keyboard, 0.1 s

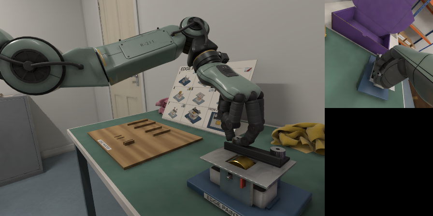R 154 152 379, 0 100 0, 47 0 -88, 13, tips 18 40 148, 31 71 149, 8 73 150, -13 52 67. Camera 251, -1 20 98, 100 7 0

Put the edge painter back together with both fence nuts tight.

> x12 thumb -3 -7 2 index 1 4 1 middle 0 4 2
